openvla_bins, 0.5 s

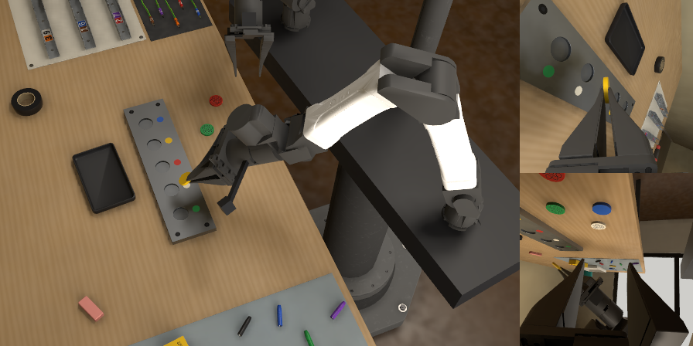R -26 -214 1495, 0 99 11, 100 0 5, 47. L -129 11 1361, -79 14 60, -55 -59 -59, 5. Camera 1231, 3 -55 -83

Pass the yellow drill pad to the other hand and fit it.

128 128 128 128 128 128 158 116 133 147 130 125 129 10
